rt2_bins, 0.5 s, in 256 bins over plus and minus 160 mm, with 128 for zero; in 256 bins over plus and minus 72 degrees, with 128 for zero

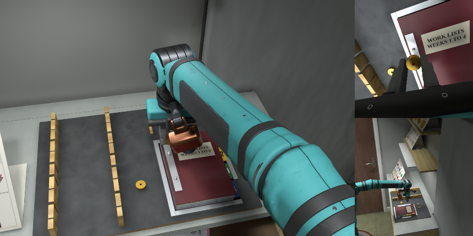R 622 -342 915, 0 0 -100, -71 -70 0, 24. Base. Camera 294 137 1572, 38 -59 -71, -81 -58 5

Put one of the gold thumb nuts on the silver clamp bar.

0 129 128 105 128 128 128 223 128 128 128
